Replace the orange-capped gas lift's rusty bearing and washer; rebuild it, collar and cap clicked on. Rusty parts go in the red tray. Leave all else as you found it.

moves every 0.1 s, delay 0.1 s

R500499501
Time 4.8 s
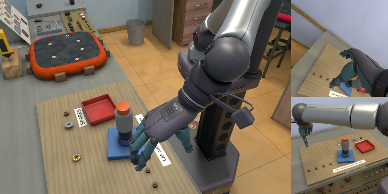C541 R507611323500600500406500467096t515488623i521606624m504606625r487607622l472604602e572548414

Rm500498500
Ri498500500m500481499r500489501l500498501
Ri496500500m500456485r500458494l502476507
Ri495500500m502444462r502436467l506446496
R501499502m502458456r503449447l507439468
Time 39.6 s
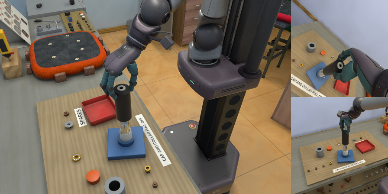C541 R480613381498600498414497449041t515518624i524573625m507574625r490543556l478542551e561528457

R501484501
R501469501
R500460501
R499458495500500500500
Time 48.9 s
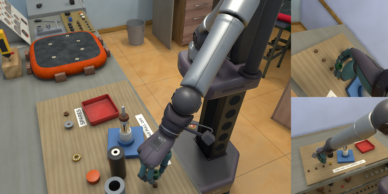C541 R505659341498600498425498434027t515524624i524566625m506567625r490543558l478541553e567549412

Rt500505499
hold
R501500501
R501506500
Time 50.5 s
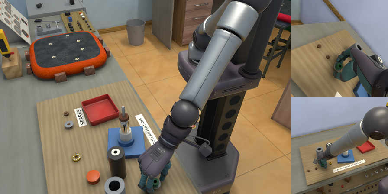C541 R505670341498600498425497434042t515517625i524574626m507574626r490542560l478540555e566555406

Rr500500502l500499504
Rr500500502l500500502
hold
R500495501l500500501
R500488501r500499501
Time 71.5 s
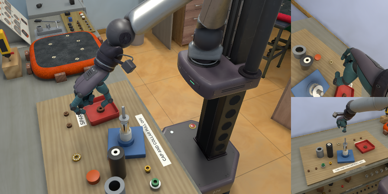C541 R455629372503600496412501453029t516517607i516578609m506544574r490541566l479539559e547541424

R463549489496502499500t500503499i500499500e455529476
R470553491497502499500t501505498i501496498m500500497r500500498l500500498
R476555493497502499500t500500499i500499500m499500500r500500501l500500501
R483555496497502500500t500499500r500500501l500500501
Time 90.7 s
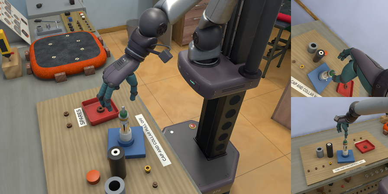C541 R479620373498600499415497447062t515508624i523585625m506585625r490540566l479540559e568534436

R494535449500497500500
R494537451500497500500
R495535460499497500500
R497530474
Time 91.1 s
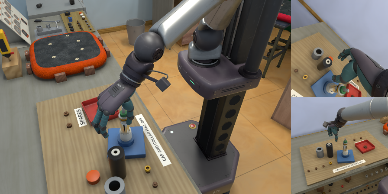C541 R477632356498600499417498445062t515508624i523585625m506585625r490540566l479540559e563543420

R499521488
hold
hold
hold
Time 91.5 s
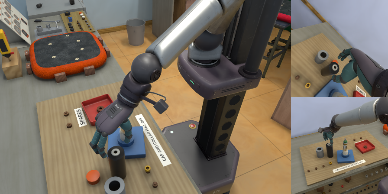C541 R476639351498600498417498444062t515508624i523585625m506585625r490540566l479540559e561545416

R500499501
hold
R500501501
R501508501
R501517501
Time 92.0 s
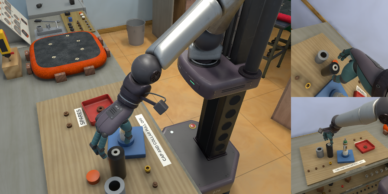C541 R476640351498600498417497444062t515508624i523585625m506585625r490540566l479540559e560546416

R501523501
R500523501t500505500i500494500m500495500
R500516502
Rm500495500
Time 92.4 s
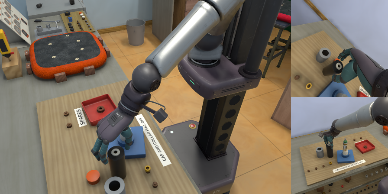C541 R476647351498600498417498444055t515511624i523581625m506582625r490540566l479540559e558548414

R501502501t500504500i500495500m500495500
Rt500504500i500495500m500495500
Rt500504500i500495500m500495500
Rt500504500i500496500m500495500
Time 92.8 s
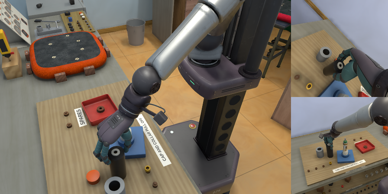C541 R476648351498600498417497444045t515515625i523575625m506576625r490540566l479540559e558548413

Rt500499500i500501500m500495500
Rt501507499i500497500m500497499r500500499
Rt502523495i499490498m500490497r500500497l500500498
Rt503538489i498482496m499484494
Rt504540487i498481495m499481493r500500497l501500497
Rt504540486i498479494m499479492r500500497
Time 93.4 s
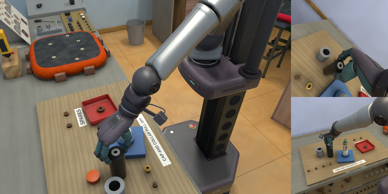C541 R476648351498600498417497444040t515518624i523574625m506574625r490540564l479540557e558548413

R500499502t504540486i498478494r500500497l501501498
Rr500500497l500500498
R500495501r500500497l500500498
R500489501
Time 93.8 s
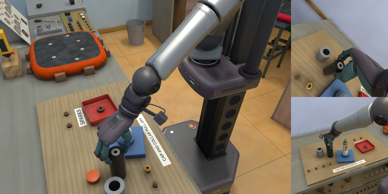C541 R476648351498600498417498444040t515518624i524573625m506574625r490540561l479540554e558548413

R501476501r500501497l500501498
R501461503e515492510
R502445506500501501500e519488516
R502435510500502500500t503541485i498479494r500501499l500501499e520485521
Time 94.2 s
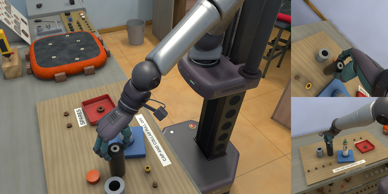C541 R476638352498600498417497444040t515518624i524573625m506574625r490541557l479541552e562545417

R503430515500503500500
R503430521
R504432528500502500500r499501499l500500499
R505435535500502500500
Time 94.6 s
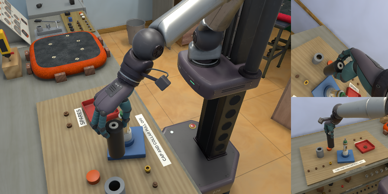C541 R477618356498600498416497446040t514518624i524573625m506574625r490542557l478542551e567538427

R506440542500503500500
R507446548
R507458548500502500500
R506473544
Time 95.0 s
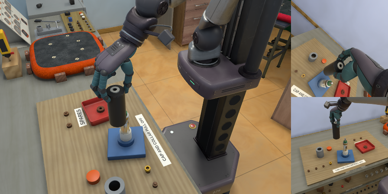C541 R479598369498600498415497448040t514518624i524573625m506574625r490542556l478542551e570531445

R505492534501501500500
R503508521e494495524
R502514511
R501511504
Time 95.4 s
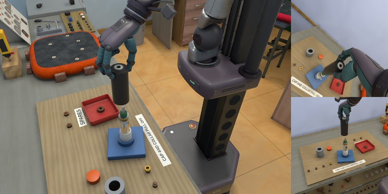C541 R480596380498600498414497449040t514518624i524573625m506574625r490542556l478542551e568529456

hold
R501500502
hold
hold
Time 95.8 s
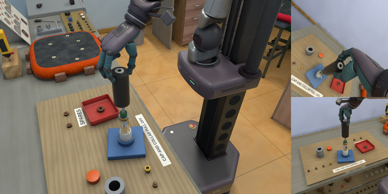C541 R480598380498600499414497449040t514518624i524573625m506574625r490542556l478542551e568529456

R501507501
R502517501
R502528501
R502533501
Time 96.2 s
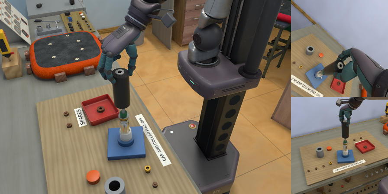C541 R481601380498600499414497449040t514518624i524573625m506574625r490542556l478542551e568529454

R501536502
R501539502
R500542502
R500544501t505541485r500501499
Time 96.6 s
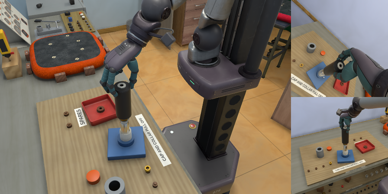C541 R481614380498600499414497449040t514518624i524573625m506574625r490542556l478542551e568530448

R500539501
R501530501
R501518502
hold
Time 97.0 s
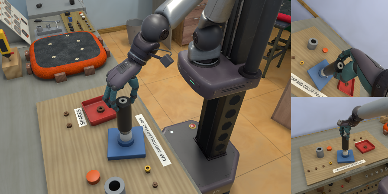C541 R481627380498600499414498449040t514518624i524573625m506574625r490543556l478542551e567532442

hold
hold
hold
R499499500500500499500
